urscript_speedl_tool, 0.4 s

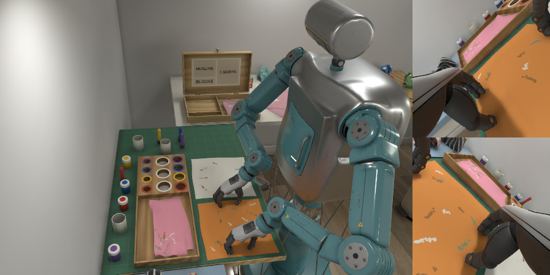R 125 921 832, 0 100 0, -99 0 -15, 50, tips 15 14 124, 21 79 125, 4 79 125. L 154 921 634, -1 100 0, 99 1 15, 49, tips 15 -15 124, 21 -79 125, 4 -79 125. Base. Camera 1696, 2 59 81, 100 -4 0

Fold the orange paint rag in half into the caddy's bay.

speedl(in_tool([0.000, 0.000, 0.000, 0.00, 0.00, 0.00]), a=5) # right
rq_move(198) # right
set_thumb([0.000, 0.024, 0.000]) # right
set_index([0.000, -0.032, 0.000]) # right
set_middle([-0.001, -0.035, 0.001]) # right
speedl(in_tool([0.003, 0.000, 0.001, 0.00, 0.00, 0.00]), a=5) # left
rq_move(188) # left
set_thumb([0.000, -0.034, 0.000]) # left
set_index([0.000, 0.031, 0.000]) # left
set_middle([-0.001, -0.002, -0.002]) # left
set_base([0.000, 0.000, 0.000])
